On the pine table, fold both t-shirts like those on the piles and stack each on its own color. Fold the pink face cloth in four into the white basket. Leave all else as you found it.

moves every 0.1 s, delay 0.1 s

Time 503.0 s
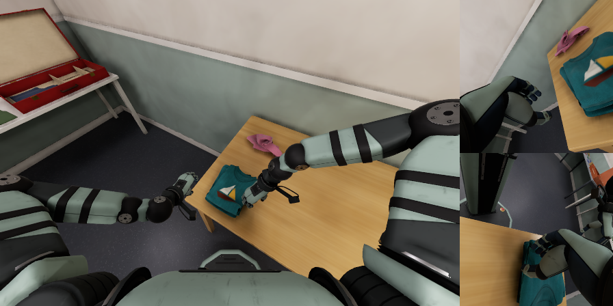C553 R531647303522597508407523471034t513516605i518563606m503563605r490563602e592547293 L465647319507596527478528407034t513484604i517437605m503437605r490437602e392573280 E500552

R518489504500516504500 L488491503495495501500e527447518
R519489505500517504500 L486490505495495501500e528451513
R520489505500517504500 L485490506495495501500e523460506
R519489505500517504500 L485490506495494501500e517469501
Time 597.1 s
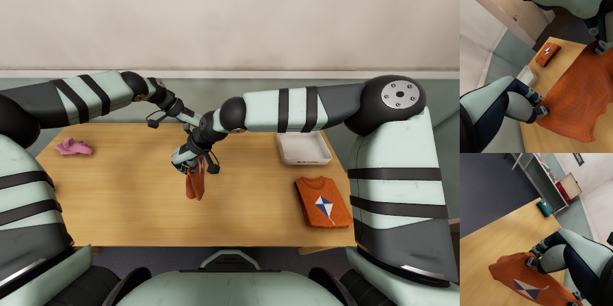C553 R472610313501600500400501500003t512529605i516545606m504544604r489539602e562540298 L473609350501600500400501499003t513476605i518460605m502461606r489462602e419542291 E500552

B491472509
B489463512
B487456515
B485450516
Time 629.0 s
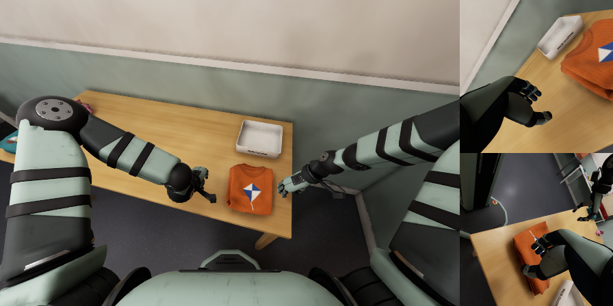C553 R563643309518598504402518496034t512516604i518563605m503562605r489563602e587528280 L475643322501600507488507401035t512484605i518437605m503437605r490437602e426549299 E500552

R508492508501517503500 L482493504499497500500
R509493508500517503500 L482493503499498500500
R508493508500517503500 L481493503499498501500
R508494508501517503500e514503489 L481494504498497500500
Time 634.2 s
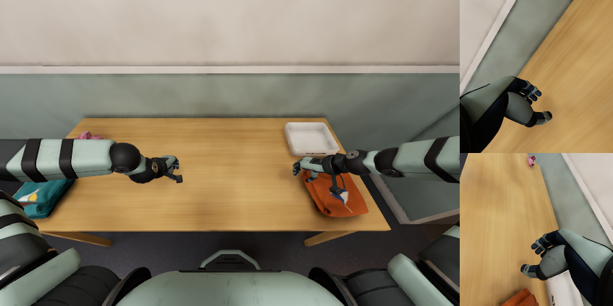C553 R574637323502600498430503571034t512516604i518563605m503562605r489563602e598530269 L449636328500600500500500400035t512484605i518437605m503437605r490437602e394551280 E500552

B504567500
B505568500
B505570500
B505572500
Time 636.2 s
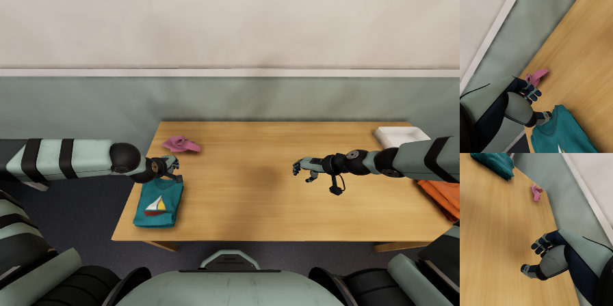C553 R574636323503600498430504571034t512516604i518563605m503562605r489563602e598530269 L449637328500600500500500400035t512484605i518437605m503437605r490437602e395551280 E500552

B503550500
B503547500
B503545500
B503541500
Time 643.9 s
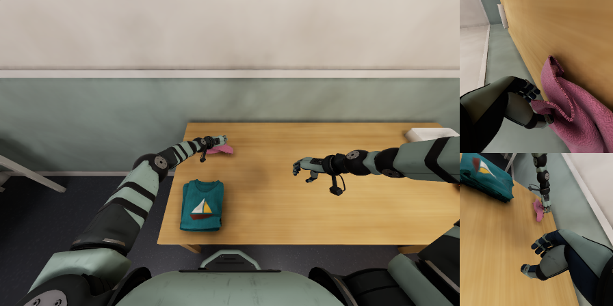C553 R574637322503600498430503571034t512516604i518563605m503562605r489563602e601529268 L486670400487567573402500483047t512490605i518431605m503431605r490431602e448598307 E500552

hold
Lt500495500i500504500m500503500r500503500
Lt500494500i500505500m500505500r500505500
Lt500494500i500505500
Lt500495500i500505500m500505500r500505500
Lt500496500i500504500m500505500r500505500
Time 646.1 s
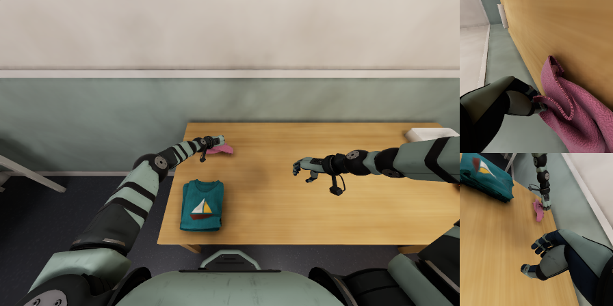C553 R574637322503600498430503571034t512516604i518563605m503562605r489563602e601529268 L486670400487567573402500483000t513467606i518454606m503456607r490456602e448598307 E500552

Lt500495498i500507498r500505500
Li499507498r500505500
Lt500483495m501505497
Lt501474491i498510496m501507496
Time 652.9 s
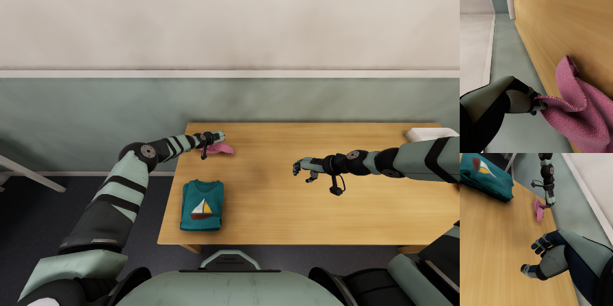C553 R574637322502600498430503571034t512516604i518563605m503562605r489563602e601529268 L486658399486572568404508472000t514466606i517455606m506456608r490462602e441585309 E500552

L500472494496493493500
L501471494496493493500
L501472494496492492500
L501471494495491491500
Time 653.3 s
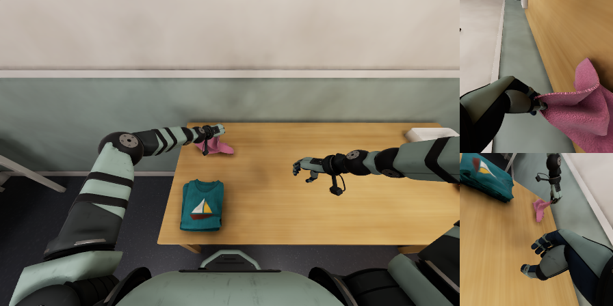C553 R574636322502600498430503571034t512516604i518563605m503562605r489563602e601529268 L487647396487577563409516461000t514466606i517455606m506456608r490462602e436576308 E500552

L501472494495491491500
L501472493496491492500
L501472492496491492500
L501472492495491491500
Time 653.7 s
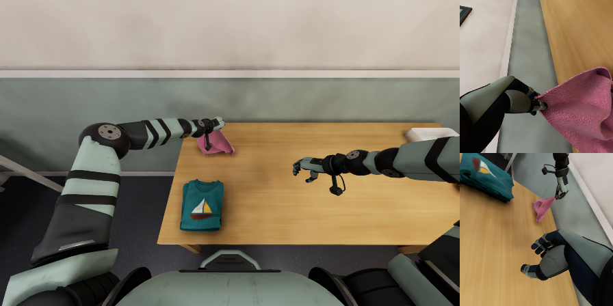C553 R574636322502600498430503571034t512516604i518563605m503562605r489563602e601529268 L488636394489582556418524449000t514466606i517455606m506456608r490462602e433568306 E500552

L502472492495491491500e493488496
L502472492495491491500e494490497
L502473492496491491500
L502474492496491492500
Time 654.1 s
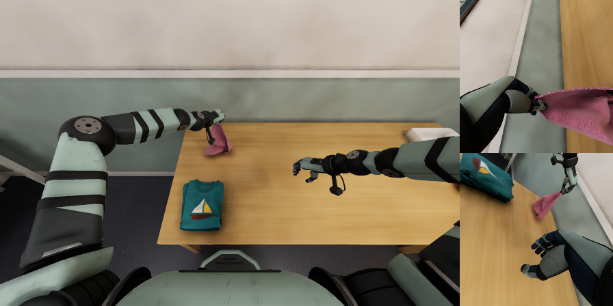C553 R574636322503600498430503571034t512516604i518563605m503562605r489563602e601529268 L489624390494587548430531435000t514466606i517455606m506456608r490462602e429562305 E500552

L503474492495490492500
L505475491495491491500
L505475491495491491500
L505475491495490491500
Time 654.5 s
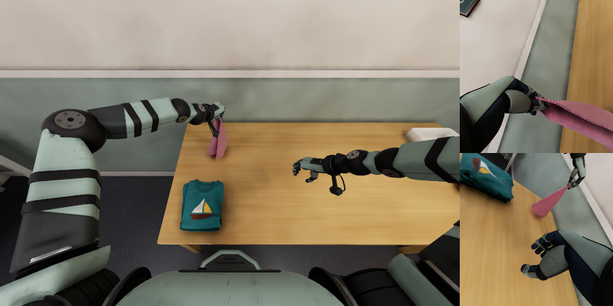C553 R574636323503600498430503571034t512516604i518563605m503562605r489563602e601529268 L491615387499591542442534426000t514466606i517455606m506456608r490462602e428557303 E500552

L505475491495490491500
L506476490496491491500
L506476490496491491500
L506475489495491491500e504493499
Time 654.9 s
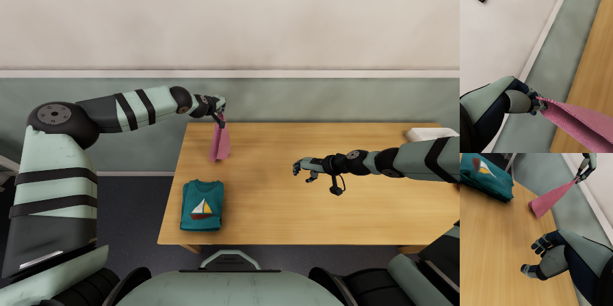C553 R574636323503600498430503571034t512516604i518563605m503562605r489563602e601529268 L495604383506593536460535415000t514466606i517455606m506455608r490462602e429552301 E500552

L507476489495491492500
L506476489495491492500
L506476490496491492500
L507476489496491491500
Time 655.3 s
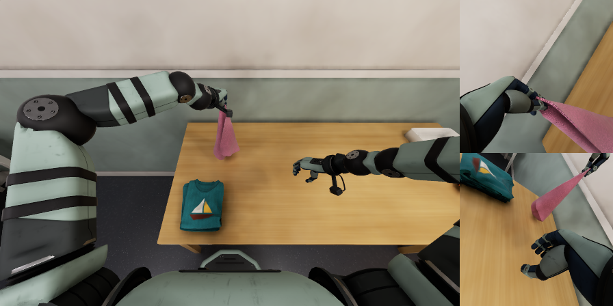C553 R574637323503600498430503571034t512516604i518563605m503562605r489563602e601529269 L497596380512594531473533409000t514466606i517455606m506455608r490462602e431548300 E500552

L507476489496491492500
L507476488496491492500
L507476488496492492500
L507478488495492492500
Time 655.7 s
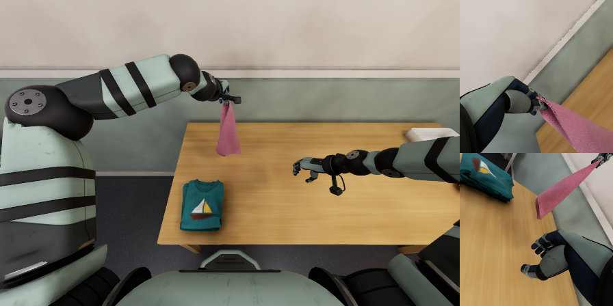C553 R574637323502600498430503571034t512516604i518563605m503562605r489563602e601529269 L501586375520594527489530405000t514466606i517455606m506455608r490462602e434543298 E500552

L507480490496493493500
L506484492497494495500
L503489494498496497500
L501494496499498498500
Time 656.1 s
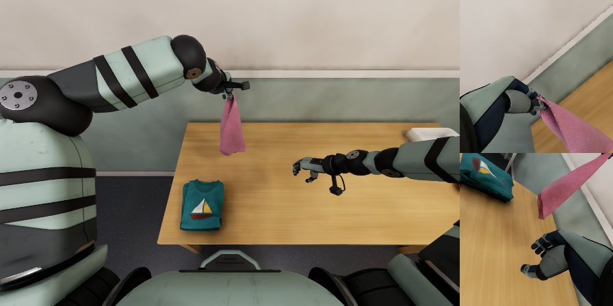C553 R574637323502600498430503571034t512516604i518563605m503562605r489563602e601530269 L504579372525594525500526403000t513466606i517455606m506455608r490462602e437540297 E500552

hold
hold
hold
hold
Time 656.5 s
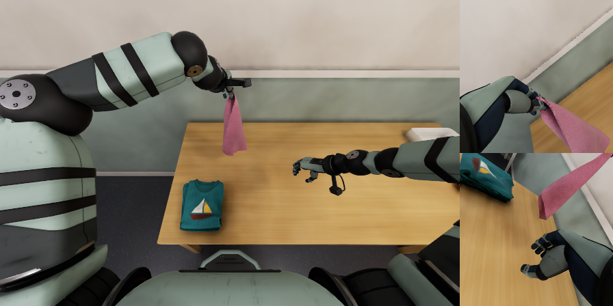C553 R574637323503600498430504571034t512516604i518563605m503562605r489563602e601529269 L504579372526593525500525403000t513466606i517455606m506455608r490462602e437539297 E500552

hold
hold
hold
hold
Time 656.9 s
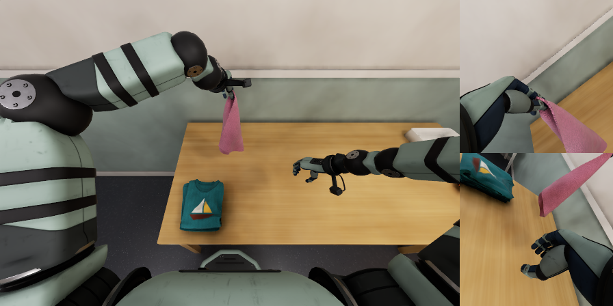C553 R574637323502600498430503571034t512516604i518563605m503562605r489563602e601529269 L504579372526593525500525403000t513466606i517455606m506455608r490462602e437539297 E500552

hold
hold
hold
hold
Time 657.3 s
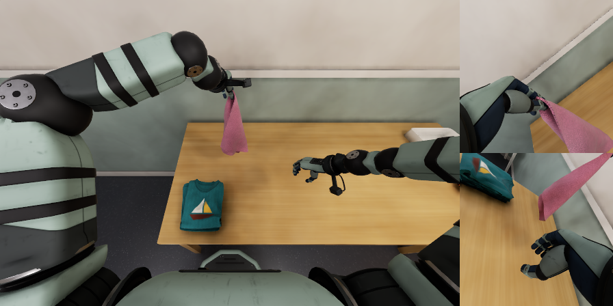C553 R574637323502600498430503571034t512516604i518563605m503562605r489563602e601529269 L504579372526593525500525403000t513466606i517455606m506455608r490462602e437539297 E500552

hold
hold
hold
hold
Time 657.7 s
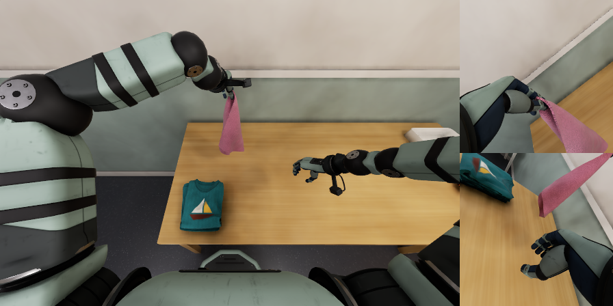C553 R574637323502600498430503571034t512516604i518563605m503562605r489563602e601529269 L504579372526593525500525403000t513466606i517455606m506455608r490462602e437539297 E500552

hold
hold
hold
hold
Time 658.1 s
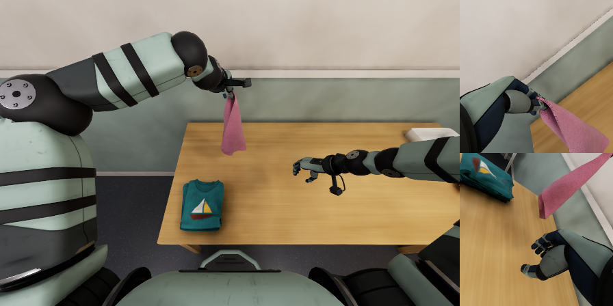C553 R574637323502600498430503571034t512516604i518563605m503562605r489563602e601529269 L504579372526593525500525403000t513466606i517455606m506454608r490462602e437539297 E500552

hold
hold
hold
hold
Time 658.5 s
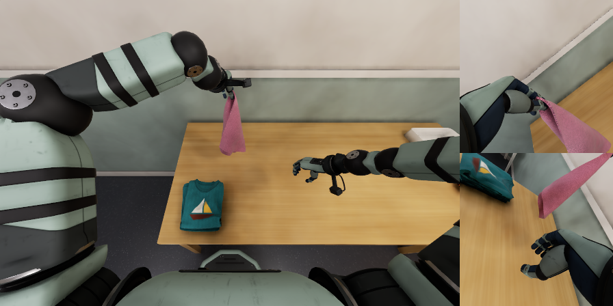C553 R574637323502600498430503571034t512516604i518563605m503562605r489563602e601529269 L504579372526593525500525403000t513466606i517455606m506454608r490462602e437539297 E500552

hold
hold
hold
hold
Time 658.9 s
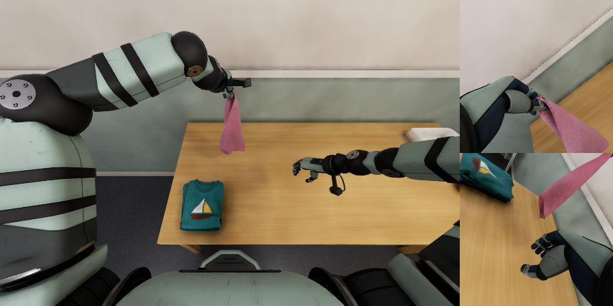C553 R574637323502600498430503571034t512516604i518563605m503562605r489563602e601529269 L504579372526593525500525403000t513466606i517455606m507454608r490462602e437539297 E500552

hold
hold
hold
hold
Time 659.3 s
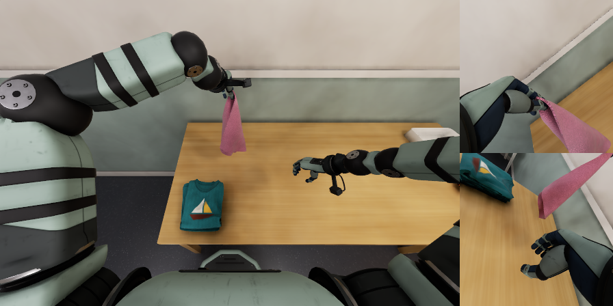C553 R574637323502600498430503571034t512516604i518563605m503562605r489563602e601529269 L504579372526593525500525403000t513466606i517455606m507454608r490462602e437539297 E500552

hold
hold
hold
hold
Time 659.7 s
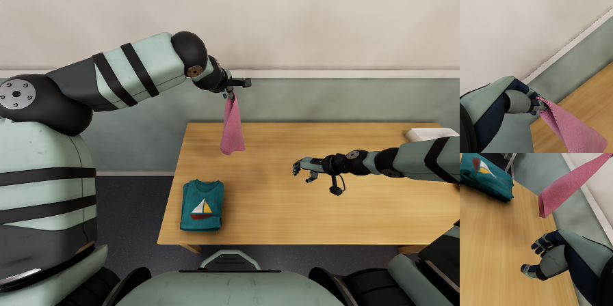C553 R574637323502600498430503571034t512516604i518563605m503562605r489563602e601529269 L504579372526593525500525403000t514466606i517455606m507454608r490462602e437539297 E500552

hold
hold
hold
hold
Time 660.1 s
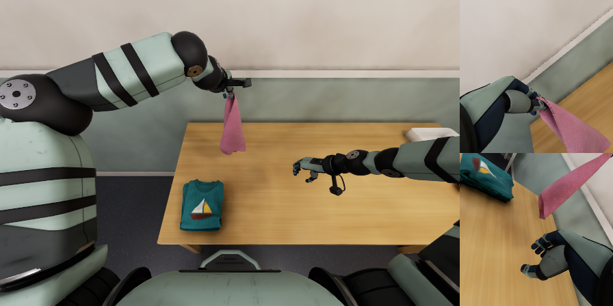C553 R574637323502600498430503571034t512516604i518563605m503562605r489563602e601529269 L504579372526593525500525403000t514466606i517455606m507454608r490462602e437539297 E500552

hold
hold
hold
hold
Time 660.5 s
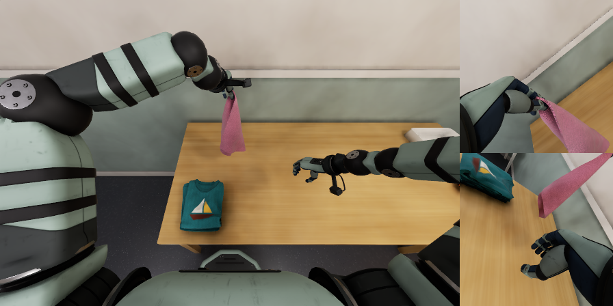C553 R574637323502600498430503571034t512516604i518563605m503562605r489563602e601529269 L504579372526593525500525403000t514466606i517455606m507454608r490462602e437539297 E500552

hold
hold
hold
hold
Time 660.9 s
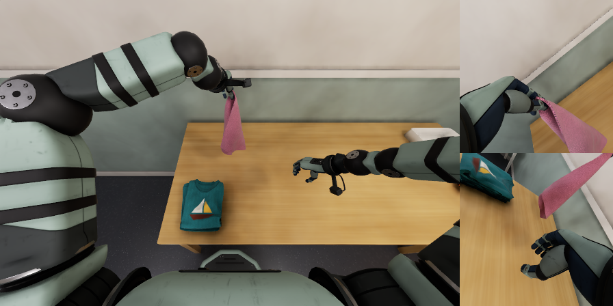C553 R574637323502600498430503571034t512516604i518563605m503562605r489563602e601529269 L504579372526593525500525403000t514466606i517455606m507454608r490462602e437539297 E500552

hold
hold
hold
hold
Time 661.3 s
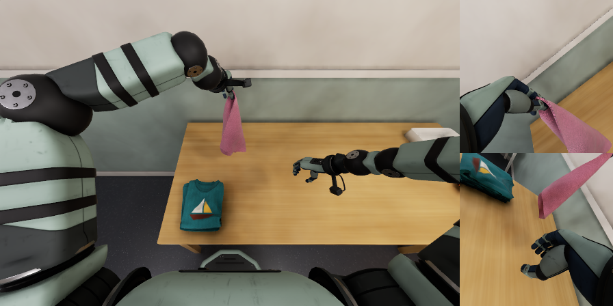C553 R574637323502600498430503571034t512516604i518563605m503562605r489563602e601529269 L504579372526593525500525403000t514466606i517455606m507454608r490462602e437539297 E500552

hold
hold
hold
hold
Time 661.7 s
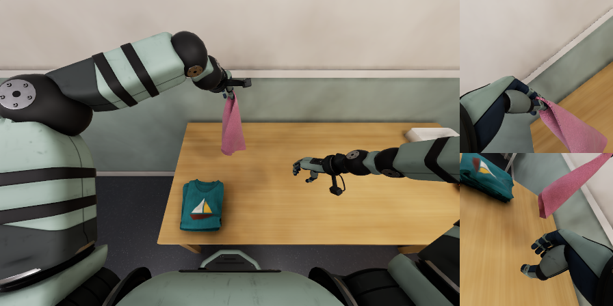C553 R574637323502600498430503571034t512516604i518563605m503562605r489563602e601529269 L504579372526593525500525403000t514466606i517455606m507454608r490462602e437539297 E500552

hold
hold
hold
hold
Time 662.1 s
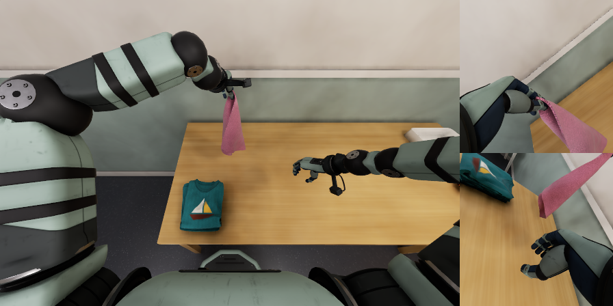C553 R574637323502600498430503571034t512516604i518563605m503562605r489563602e601529269 L504579372526593525500525403000t514466606i517455606m507454608r490462602e437539297 E500552

hold
hold
hold
hold
